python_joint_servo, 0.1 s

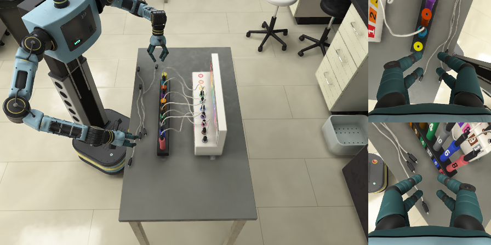R joints 56 65 -82 89 115 -39 -1, 520 -240 120, 30 60 -74, 95 -8 32, 28, tips 18 -22 131, 19 22 131, -19 22 131, -19 -22 131. L joints 6 49 -8 129 67 -99 88, 382 226 204, 9 -30 -95, -67 -72 16, 28, tips 19 22 131, 19 -22 131, -19 -21 131, -19 22 131. Torso joints 794. Base. Camera 1104 -764 1306, -28 50 -82, 87 49 0
right.servo_j([0.982, 1.126, -1.423, 1.557, 2.011, -0.686, -0.010])
right.gripper.move(0.028)
right.move_thumb(0.018, -0.022, 0.131)
right.move_index(0.019, 0.022, 0.131)
right.move_middle(-0.019, 0.022, 0.131)
right.move_ring(-0.019, -0.022, 0.131)
left.servo_j([0.103, 0.863, -0.134, 2.251, 1.173, -1.728, 1.536])
left.gripper.move(0.028)
left.move_thumb(0.019, 0.022, 0.131)
left.move_index(0.019, -0.022, 0.131)
left.move_middle(-0.019, -0.021, 0.131)
left.move_ring(-0.019, 0.022, 0.131)
torso.move(0.794)
base.move(0.000, 0.000, 0.000)

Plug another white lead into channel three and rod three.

right.servo_j([1.086, 1.061, -1.478, 1.446, 1.848, -0.850, 0.001])
right.move_index(0.019, 0.023, 0.131)
right.move_middle(-0.019, 0.023, 0.131)
left.servo_j([0.147, 0.870, -0.305, 2.300, 1.119, -1.755, 1.598])
left.move_middle(-0.019, -0.022, 0.131)
